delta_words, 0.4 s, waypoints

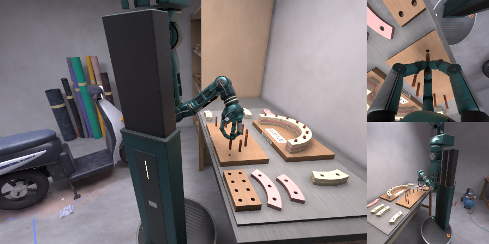R 202 426 716, 0 100 0, -53 0 85, 5, tips 0 -11 151, 9 5 151, -10 6 151. Base. Camera 573, -2 43 90, 100 5 0

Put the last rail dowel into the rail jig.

R down 27 open 12t500520487i474485479m527484478 B500500500
